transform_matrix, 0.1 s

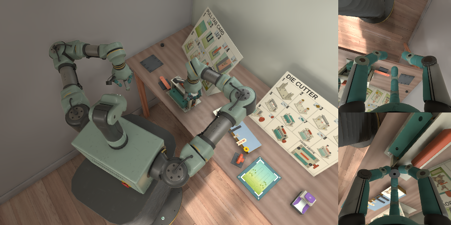R 498 -61 125, 0 0 -100, 97 -24 0, 21, tips 0 -18 146, 16 8 146, -16 9 146. L 348 256 200, 0 0 -100, -45 89 0, 38, tips 0 27 147, 23 -13 147, -24 -14 146. Base. Camera -119 -293 1110, 42 25 -87, 50 -87 -1
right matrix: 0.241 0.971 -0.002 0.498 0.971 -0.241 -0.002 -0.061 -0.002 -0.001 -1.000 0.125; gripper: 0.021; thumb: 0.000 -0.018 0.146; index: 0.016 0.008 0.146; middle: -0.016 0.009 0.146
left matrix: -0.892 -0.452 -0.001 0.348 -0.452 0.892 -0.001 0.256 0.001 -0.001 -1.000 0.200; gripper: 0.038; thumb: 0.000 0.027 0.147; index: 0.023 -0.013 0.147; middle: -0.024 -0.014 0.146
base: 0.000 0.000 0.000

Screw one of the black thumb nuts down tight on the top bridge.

right matrix: 0.777 0.629 -0.004 0.497 0.629 -0.777 -0.001 -0.061 -0.004 -0.002 -1.000 0.124; gripper: 0.006; thumb: 0.000 -0.004 0.139; index: 0.004 -0.001 0.139; middle: -0.004 -0.001 0.138
left matrix: -0.892 -0.452 -0.002 0.347 -0.452 0.892 -0.001 0.256 0.002 0.000 -1.000 0.200; gripper: 0.039; index: 0.024 -0.013 0.147
